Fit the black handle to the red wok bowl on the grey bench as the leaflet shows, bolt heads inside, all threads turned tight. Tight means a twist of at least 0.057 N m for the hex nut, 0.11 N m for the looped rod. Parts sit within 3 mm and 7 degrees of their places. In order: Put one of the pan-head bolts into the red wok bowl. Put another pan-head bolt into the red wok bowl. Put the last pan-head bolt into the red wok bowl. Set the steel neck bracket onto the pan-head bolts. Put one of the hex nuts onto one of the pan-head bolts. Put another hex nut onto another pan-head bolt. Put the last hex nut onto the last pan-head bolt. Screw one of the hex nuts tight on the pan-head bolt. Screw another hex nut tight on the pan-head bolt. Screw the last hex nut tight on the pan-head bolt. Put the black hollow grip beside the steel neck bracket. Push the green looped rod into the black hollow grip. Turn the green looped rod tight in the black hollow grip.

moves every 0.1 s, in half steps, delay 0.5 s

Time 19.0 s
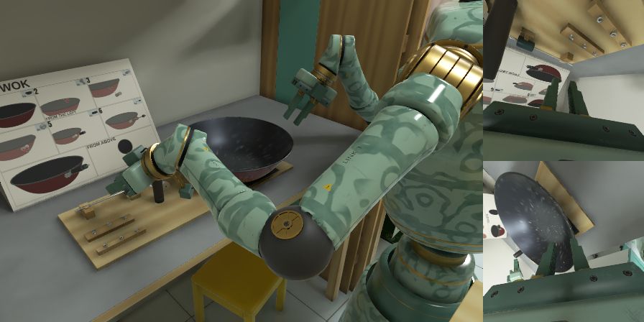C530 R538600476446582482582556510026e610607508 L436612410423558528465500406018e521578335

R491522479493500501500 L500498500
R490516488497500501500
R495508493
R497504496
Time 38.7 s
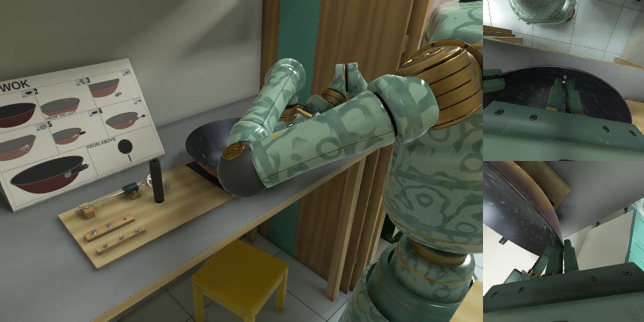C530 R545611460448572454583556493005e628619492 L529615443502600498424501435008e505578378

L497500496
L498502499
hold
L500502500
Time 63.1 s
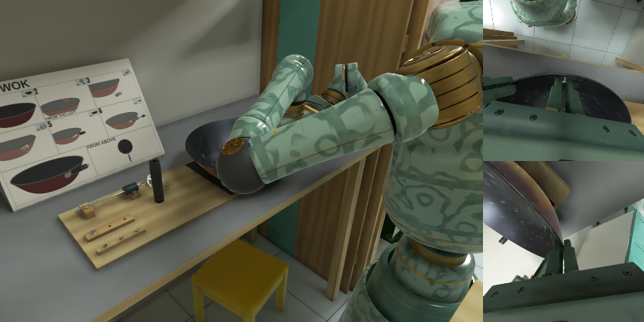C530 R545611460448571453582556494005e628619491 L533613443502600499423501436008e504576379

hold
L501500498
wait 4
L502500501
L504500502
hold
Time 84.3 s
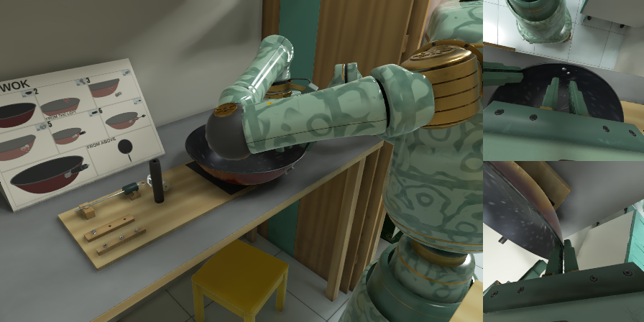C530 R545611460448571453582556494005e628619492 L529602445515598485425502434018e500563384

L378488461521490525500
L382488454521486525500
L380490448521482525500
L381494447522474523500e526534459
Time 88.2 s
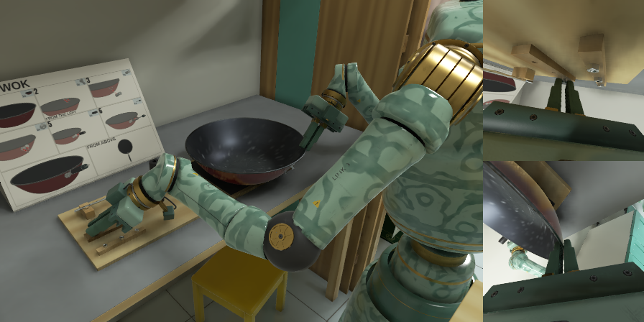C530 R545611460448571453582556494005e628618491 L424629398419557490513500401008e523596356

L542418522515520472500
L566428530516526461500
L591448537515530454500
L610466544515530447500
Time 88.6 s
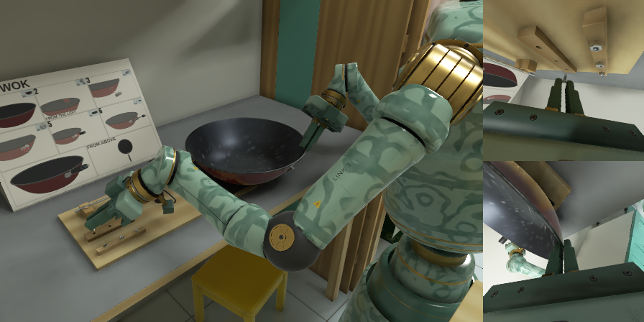C530 R545611460448571453582556494005e628618491 L425623398419558490513500401008e523596356

L622484551511528445500
L629494555509526444500
L632502558506526446500
L629502559502528449500
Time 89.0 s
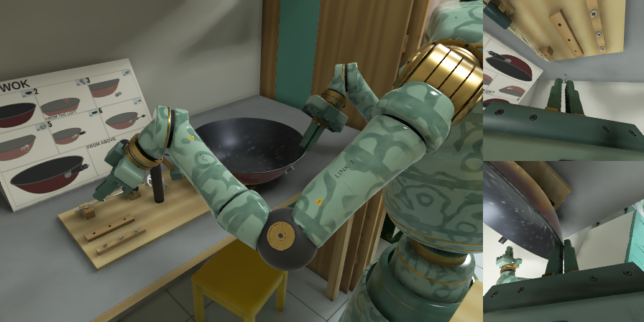C530 R545611460448571453582556494005e628618491 L433606402431572506500508400008e520591351

L628502561499530454500
L627498560496530460500e476478519
L626496557493532469500e476484533
L625494554489536478500e473484542
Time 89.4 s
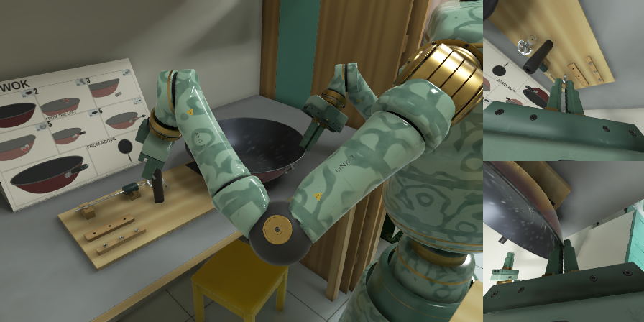C530 R545611460448571453582557494005e628618491 L459601412465591524486520403008e517586349

L624494547484540487500e470480552
L624494540480544499500e469476563
L624494531478548511500e465460570
L616498520478550520500e464444576
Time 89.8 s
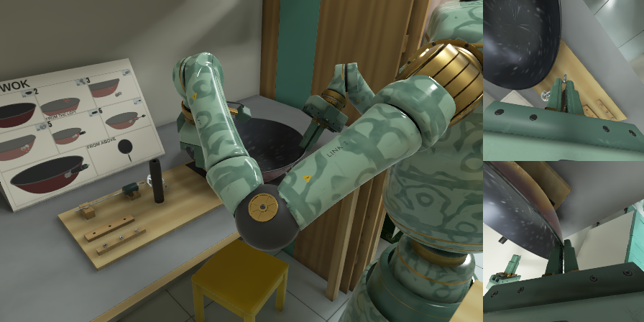C530 R545611460448571453582557494005e628619491 L486601425500596526473525407008e512579351

L584510508484538518500e475456561
L549520501492522511500e490484536
L521516500495510504500
hold
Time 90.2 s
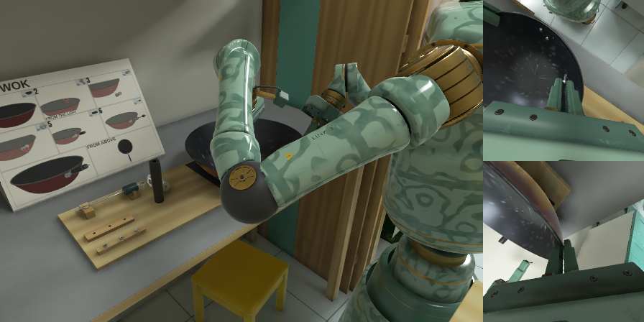C530 R545611460448571453582556494005e628619491 L512600435514598513449518416008e506575361

L502498501500500500500
hold
hold
hold
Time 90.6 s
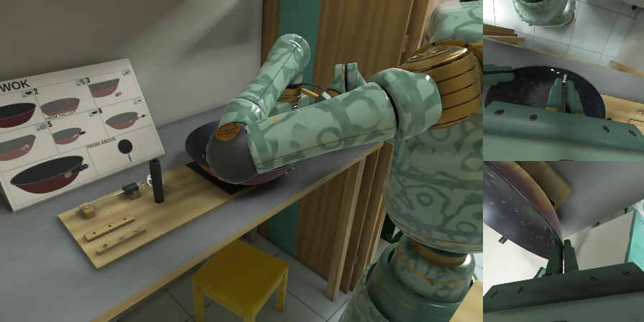C530 R545611460448571453582556494005e628619491 L530602437502600499427501432008e501567373

L497504501
L494510503498500499500
L489520508496500498500
L483528511495500497500
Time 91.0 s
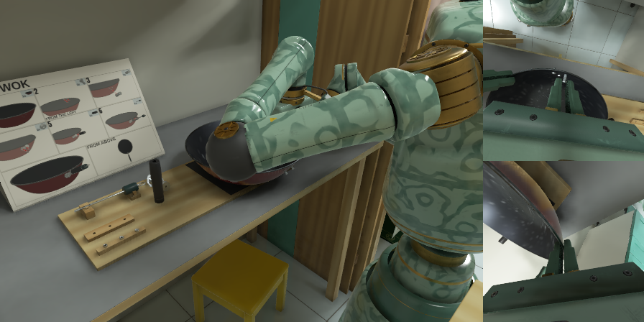C530 R545611460448571453582556494005e628619491 L531603437502600498426500433008e501567374

L481532510496500495500
L484534510497500496500
L491528504
L499518502
L501508498
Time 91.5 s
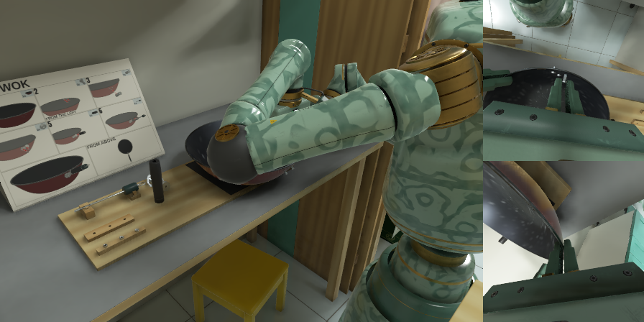C530 R545611460448571453582556494005e628619491 L529605438503600497426500433008e502569375

hold
hold
hold
L504496500
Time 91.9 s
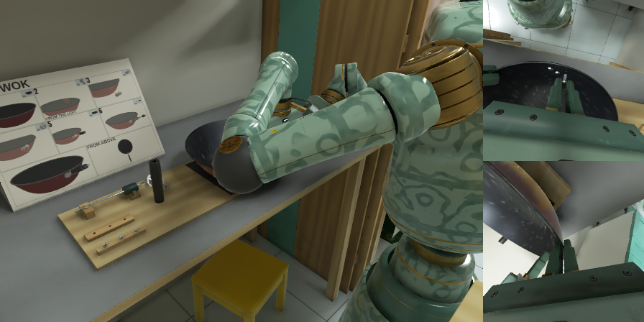C530 R545611460448571453582556494005e628619491 L526612440505600494425500433008e504574375

L505492498
L506492497
hold
hold
L501500498
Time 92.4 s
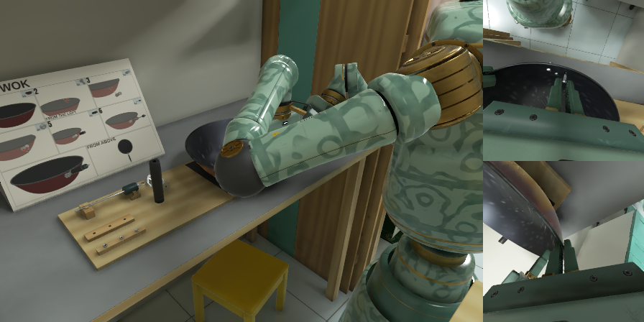C530 R545611460448571453582556494005e628619491 L526613440505600495425500433008e504575375

hold
L502500501
hold
hold
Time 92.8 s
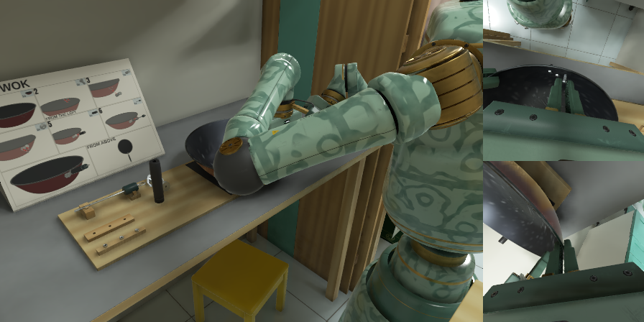C530 R545611460448571453582556494005e628619491 L527612439505600494425500433008e504574375

L500500500
hold
L501500498
hold
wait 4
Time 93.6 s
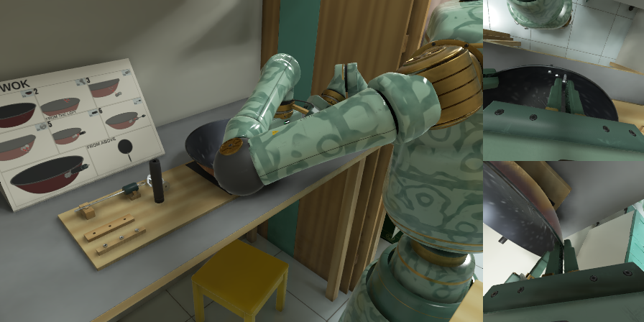C530 R545611460448571453582556494005e628619492 L527612439505600494425500433008e504574375

hold
hold
hold
L502500501
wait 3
L501500498502500501500
L501498498503500504500
L501498498506502505500
L503498499508502506500
L504502497504500505500
L504502497
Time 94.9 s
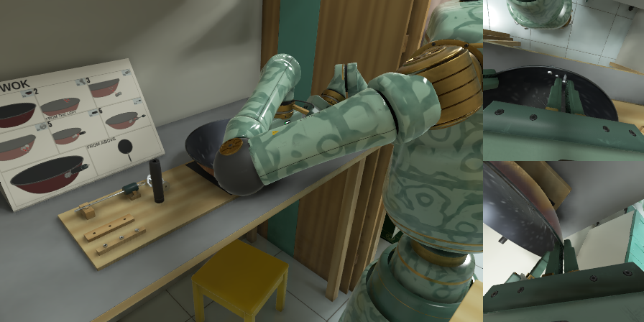C530 R545611460448571453582556494005e628619491 L527612439505600494425500433008e504574375

L502502496
L502502496e504508497
Le504508500
L503500499
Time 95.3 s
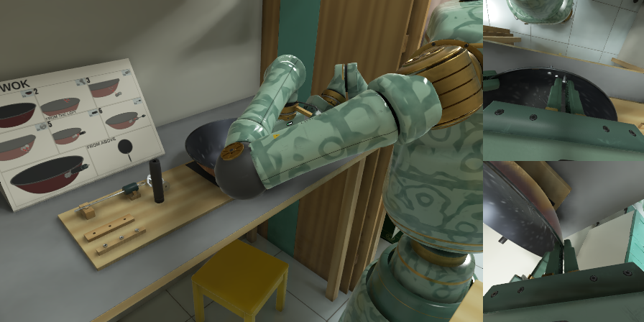C530 R545611460448571453582556494005e628619491 L527612439501600498425500434008e504575373

hold
hold
hold
R500500500500500500523 L500500500500500500510
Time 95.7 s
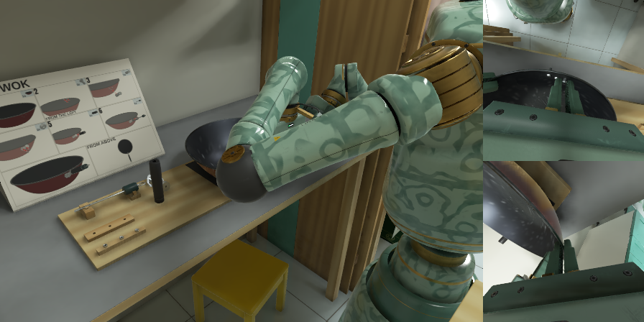C530 R545611460448571453582556494005e628619491 L528613438501600499425500434008e505576372

L500500500500500500506
hold
R503498499
hold
hold
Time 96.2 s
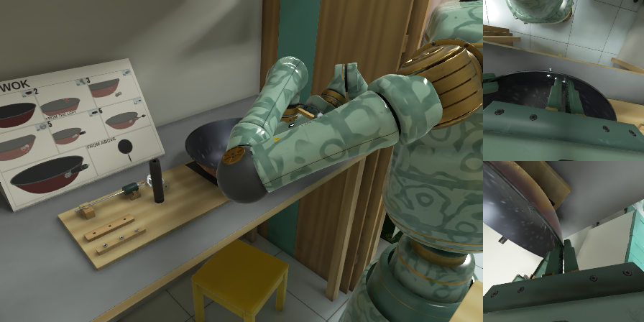C530 R545611460448571453582556494005e628618491 L528613438501600499425500434008e505577373

hold
L500498500
L499496502
L498496504
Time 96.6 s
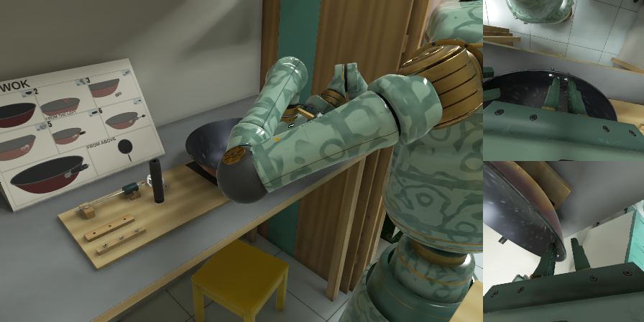C530 R545611460448571453582556494028e628618492 L528613438501600499425500434014e505577373

L502496505
L503498506
L507498508
L508498506
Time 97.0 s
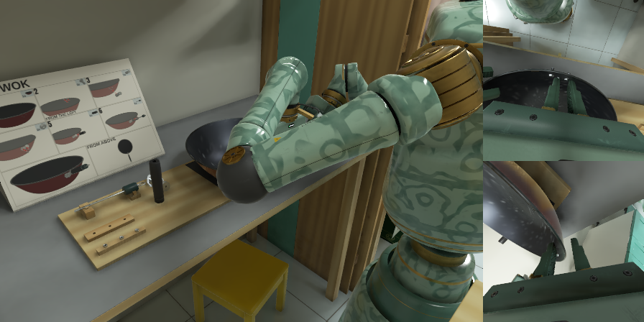C530 R545611460448571453582556494028e628619492 L528613438501600499425500434014e505577373

L507500504
L506500501
L505502498
hold
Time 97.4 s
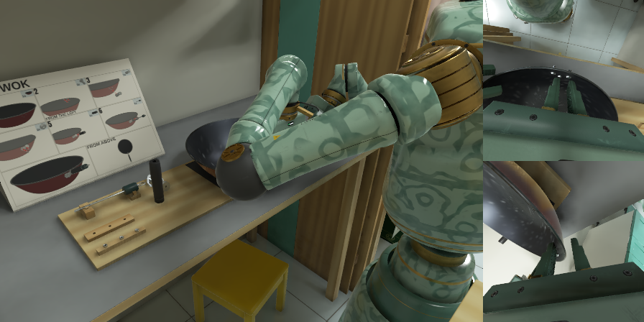C530 R545611460448571453582556494028e628618492 L528612439501600499425500434014e505576374

hold
L501500498
hold
L501500498
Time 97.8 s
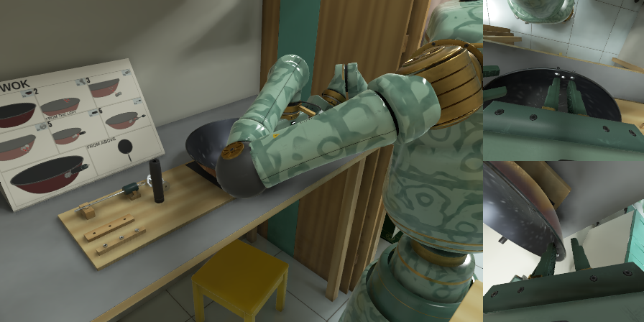C530 R545611460448571453582556494028e628619492 L529612440501600499425500434014e504576375

hold
hold
hold
hold
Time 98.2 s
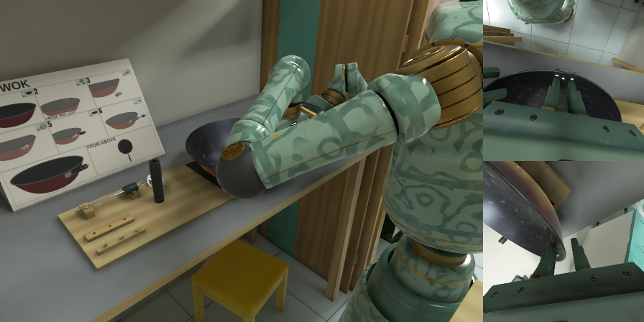C530 R545611460448571453582556494028e628619492 L530613440501600499425500434014e505576375

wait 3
L500498500
L498490504
L495480506
L493458510
L488438510500500500520
L467438516502500501500
L440452523504500502500
L410470529505498503500e494480499
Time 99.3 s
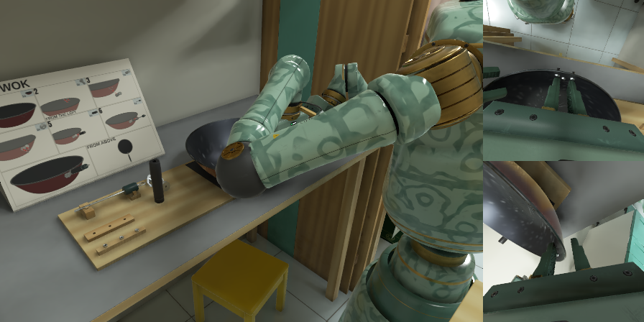C530 R545611460448571453582556494028e628619492 L529612440501600499425500434014e504576375

L387484533507498504500
L373494526506498505500
L373500514506498505500
L373500505507498504500
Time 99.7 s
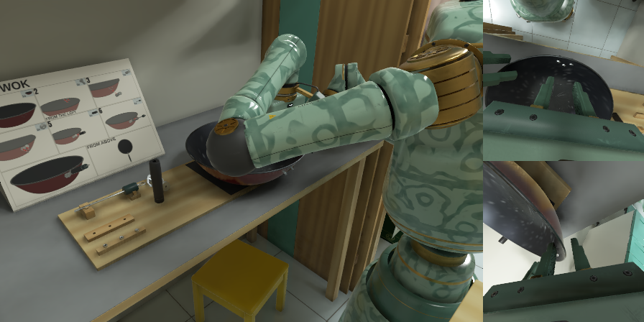C530 R545611460448571453582557494028e628618492 L525601443500600499425500434034e501566378

L372500503511498501500
L378496517518496500500e512528538
L385500530521494500500
L394528508505494503500
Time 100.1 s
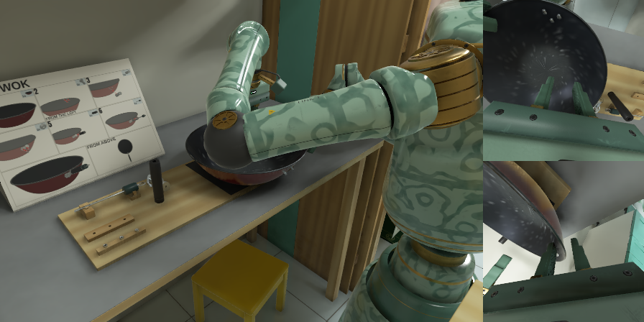C530 R545611460448571453582556494028e628619492 L503597449498600503426501433034e500565379

L405558475487498502500
L428576456478502502500
L453582453478504500500
L476574469484504501500
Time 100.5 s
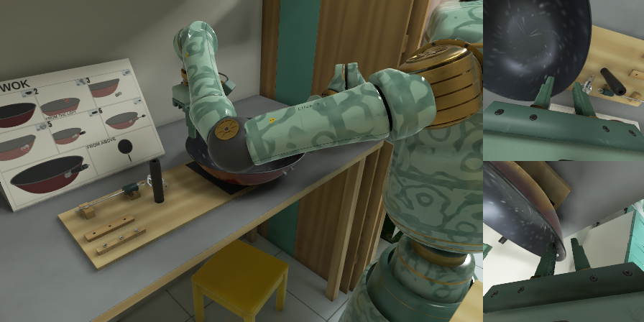C530 R545611460448571453582556494028e628618491 L476597452499599511427507432034e502569383

L490562488
L499544497
L501528498
L500512500
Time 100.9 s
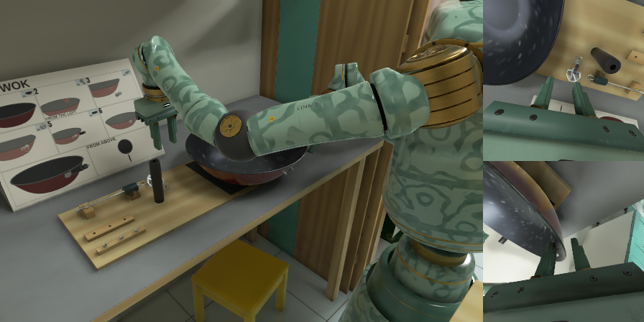C530 R545611460448571453582556494028e629618491 L456607449500600507428505430034e503570394

L502504501
hold
hold
hold
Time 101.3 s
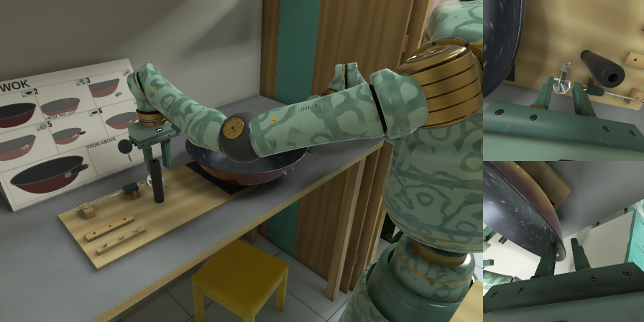C530 R545611460448571453582556494028e629618491 L452620445501600500427500432034e505572396

hold
L500506500500500500490
L497514501
L497522501500498500500
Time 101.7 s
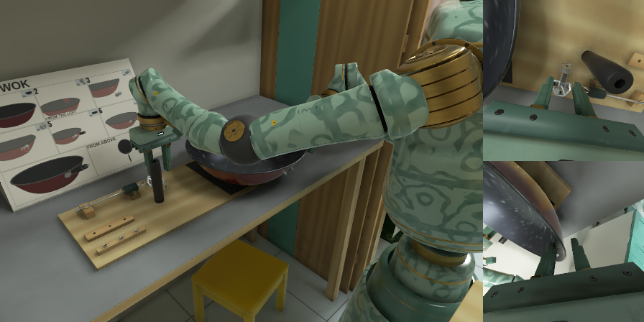C530 R545611460448571453582556494028e629618491 L452622445500600500427500432034e505573396

L497526501
L497526501
L499522502
L502518501
L501514498
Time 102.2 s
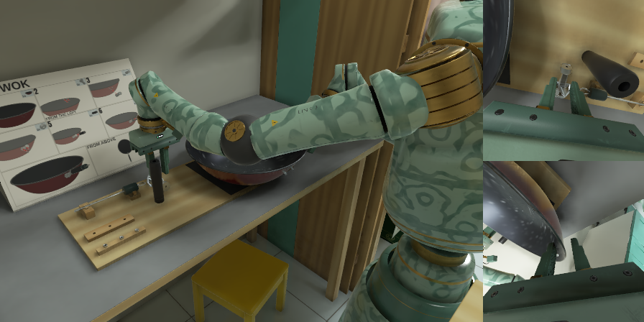C530 R545611460448571453582556494028e629618491 L452624445500600500427500432024e505573397

L501510498
L500506500
hold
hold
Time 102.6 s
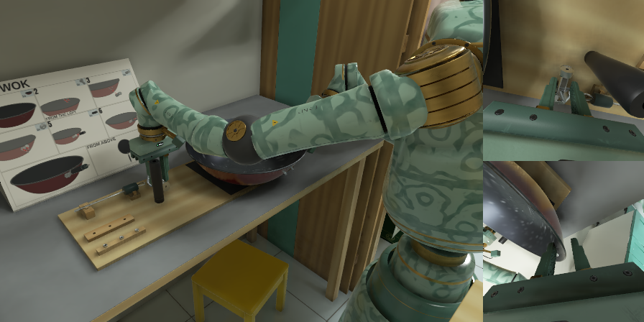C530 R545611460448571453582556494028e629618491 L452630446500600500428500431024e506574398

hold
L500498500500500500476
hold
hold
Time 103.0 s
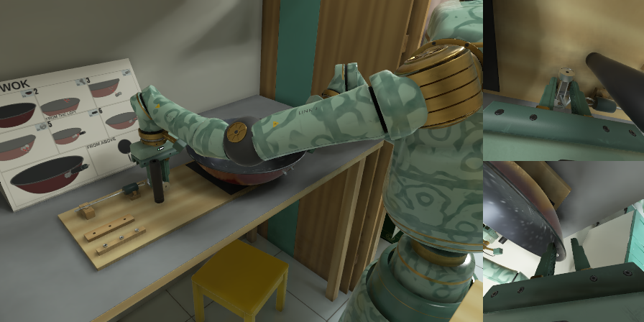C530 R545611460448571453582556494028e629618491 L452632445500600500428500431024e507575398

hold
hold
hold
hold
hold
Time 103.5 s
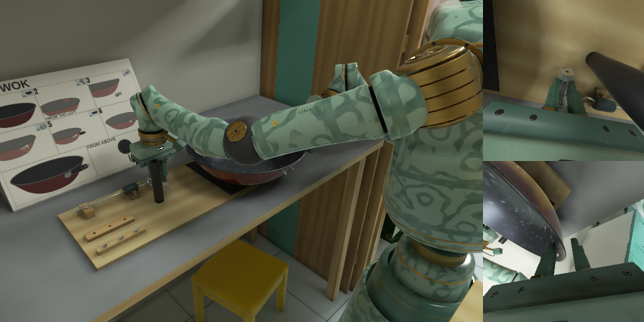C530 R545611460448571453582556494028e629618491 L451632446500600500428500431014e507575399

L503498499
hold
L501498498
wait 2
L500490500
L500478500
L503460499
L503442499
L500420500500500500500
L497404501503498504500
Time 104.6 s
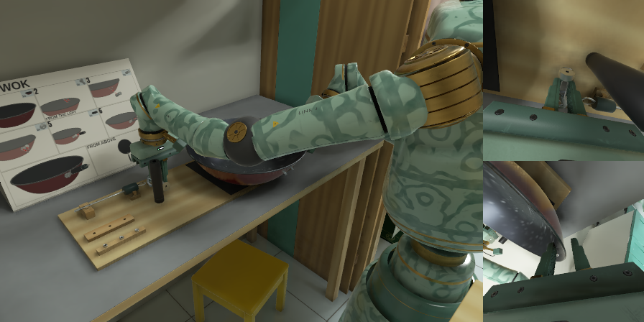C530 R545611460448571453582556494028e629618491 L452632445500600500428500431014e507575398

L486408504506494519500
L473422508510490537500
L459436514516484556500
L455446521525482569500
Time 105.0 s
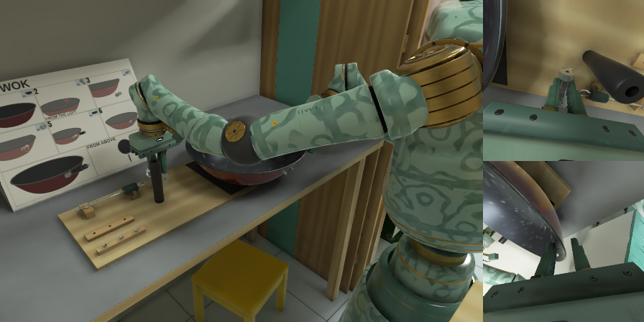C530 R545611460448571453582556494028e629618491 L452624445499600500428500431014e505573397

L469444533533490574500
L491436543541500572500
L518430552550512565500
L543430556555524558500
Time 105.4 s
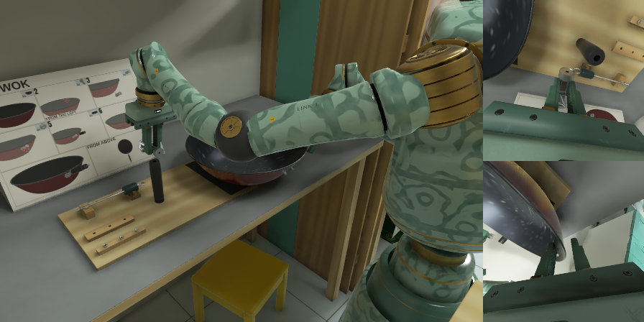C530 R545611460448571453582556494028e629618491 L448605446485599504431492428014e503570392

L570438552560536545500
L588450544562544533500
L585468522557546516500
L574488501554546501500
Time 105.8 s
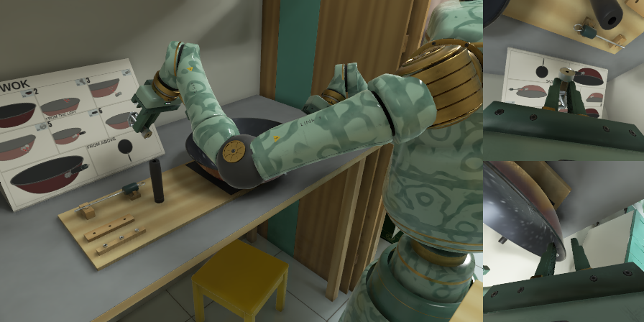C530 R545611460448571453582556494028e629618491 L442593453439576522445479419014e505577380

L554506474548544487500
L539520451543540478500
L537530429540538467500
L543534419537536460500
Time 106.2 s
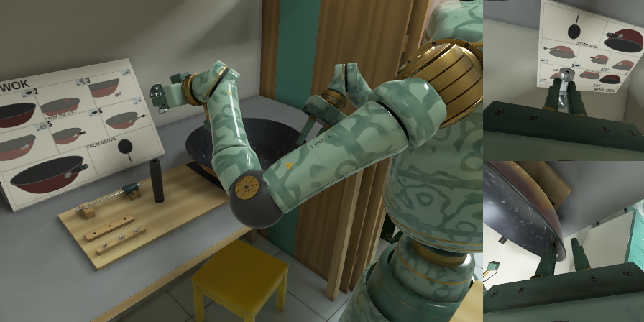C530 R545611460448571453582556494028e629618491 L452581463428540556436491424014e511585364

L560534416531534458500
L581532423528534456500
L602526434526534455500
L615520445526534455500
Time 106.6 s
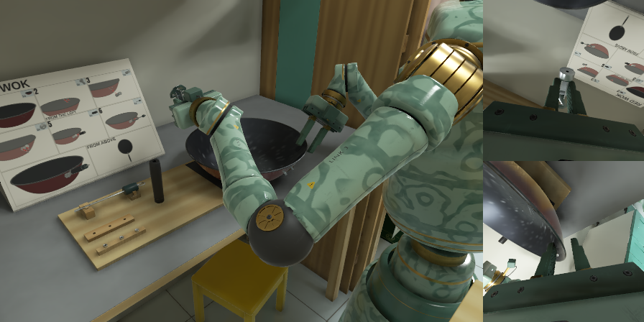C530 R545611460448571453582556494028e629618491 L467580459454512588415522452014e518582344

L622514453525534452500
R502498501 L622506458527530449500
R506490505 L617498458530526443500
R512480511 L608494457535524437500
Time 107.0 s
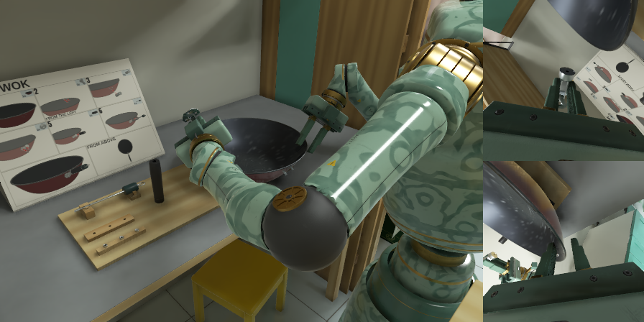C530 R545611460448571453582556494028e629618491 L480587442479500598419556483014e521564326

R520466513500496500500 L590494457538520432500
R522454509499490502520 L573496459543514428500e510542503
R506450476498472504500 L551504463545510427500
R485452433499452506500e421472513 L535514469547506428500
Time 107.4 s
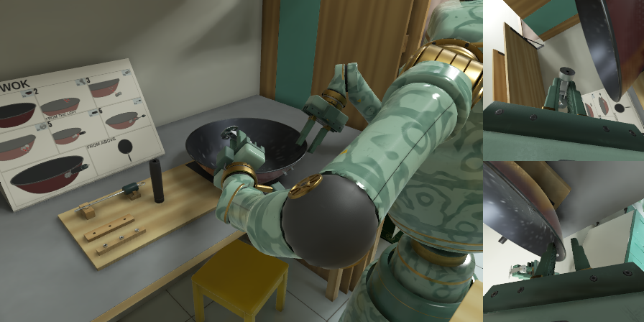C530 R545611460448571453582556494028e629618492 L505590432499485599443582512014e525557320

R472452399498436508500e399464490 L526528477547508428500
R473452384499426506500e387452479 L523538490548510430500
R484454388504420505500e381434481 L528546508551516434500
R496458405508422497500e384418489 L534550522550522436500
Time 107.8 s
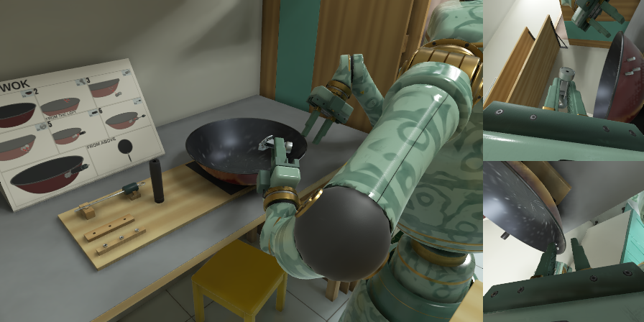C530 R549604462449571452582557497038e627617498 L525589422498459591491591541014e528561319

R504476459512448473500e406408520 L538548536549526442500
R507498508519482451500e434412544 L539542546544528451500
R504528502522514446500 L532532542533524463500
R501552469521530452500 L521520525519516476500
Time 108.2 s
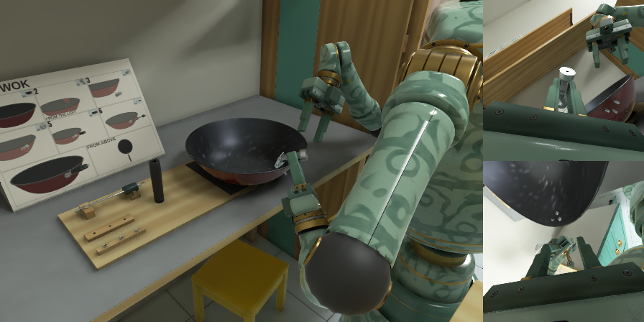C530 R545595443471569434573561531048e607609499 L531593418475437573537564568014e534580324

R500538466513522471500 L509508509508508489500
R500514487 L504502502
hold
hold
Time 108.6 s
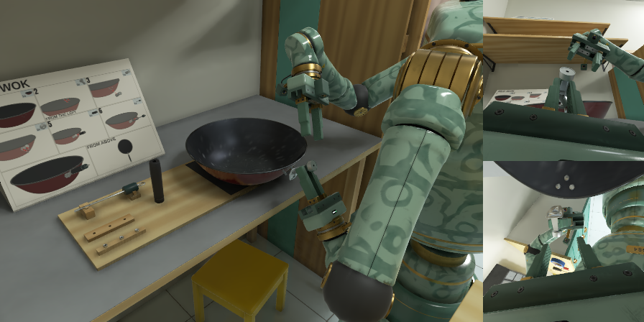C530 R544590432506575434563548561048e586590502 L538603423458429556565519573014e544602338

hold
hold
hold
L500500500
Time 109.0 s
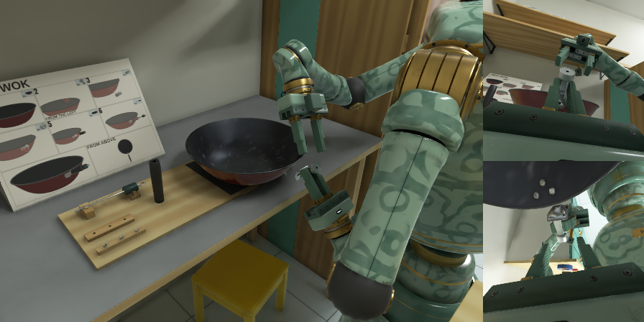C530 R544597428520579442581520555048e583587500 L542607428453428551574499567014e547606343

hold
hold
hold
R504506493500500500488
R506512485
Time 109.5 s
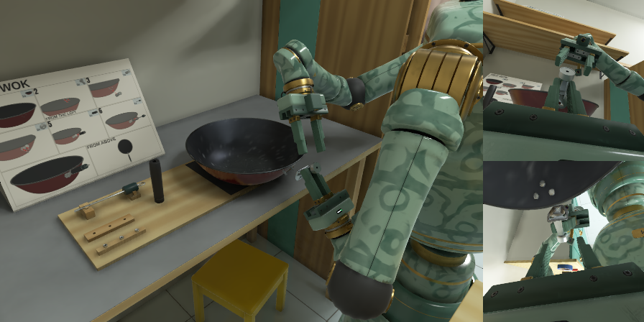C530 R545597428520579441581521555048e584588500 L542607428453428551574499567014e547606343

R508520477500498500500
R509524475497498501500
R507524479
R507520483
R504512488
R504508493e504508488
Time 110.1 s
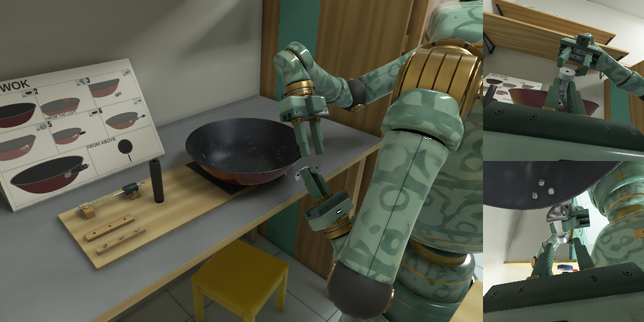C530 R545599427520578441581521555036e584589499 L542607428453428551574499567014e547606343

Re502506492
hold
hold
hold
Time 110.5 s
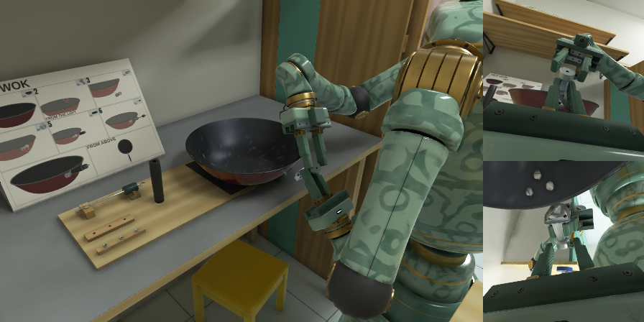C530 R546604422520578440580522555036e586593495 L542607428453428551574499567014e547606343

hold
R499498502500500500464
hold
R500500500
